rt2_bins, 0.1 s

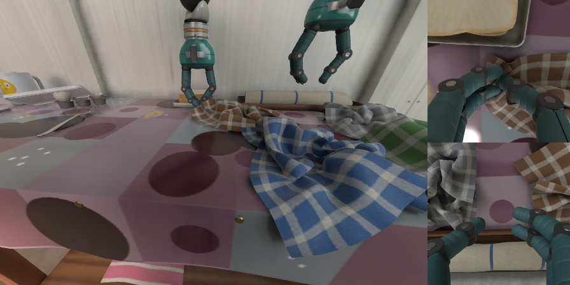R 573 -185 902, -1 -1 -100, -1 100 -1, 31, tips 0 -25 145, 12 24 146, -12 23 146. L 601 94 830, 0 0 -100, 0 -100 0, 0, tips 0 7 145, 12 -3 146, -12 -4 146. Base. Head 6 29. Camera 185 9 925, 87 9 -48, 10 -99 0

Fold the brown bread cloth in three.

0 128 129 128 128 128 128 191 128 128 128 128 128 128 128 128 128 128 128 128 128 128 128 254 128 128 128 128 128 128 128 128 128 128 128 128 128 128
